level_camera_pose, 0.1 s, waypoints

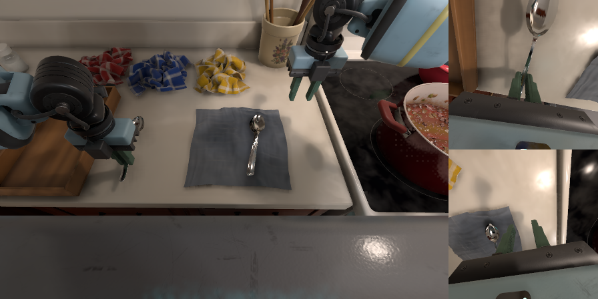R 203 354 399, 0 100 -1, 100 0 1, 35. L -235 402 230, 0 100 0, 100 0 0, 10. Base. Head 0 57. Camera 1362, 0 84 54, 100 0 0
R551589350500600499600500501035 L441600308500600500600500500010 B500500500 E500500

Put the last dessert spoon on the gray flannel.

R551589350500600500600500501035 L454598309500600500600500499008 E500497
